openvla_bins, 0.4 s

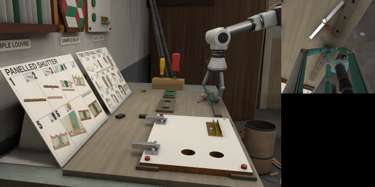R 350 32 1256, 0 97 23, 97 6 -23, 8, tips 0 -11 199, 9 5 199, -9 5 199. Base. Camera 360, 1 -97 -23

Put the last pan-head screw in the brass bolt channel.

128 128 128 128 128 128 5 128 129 128 127 128 128 132 126 128 128 128 128
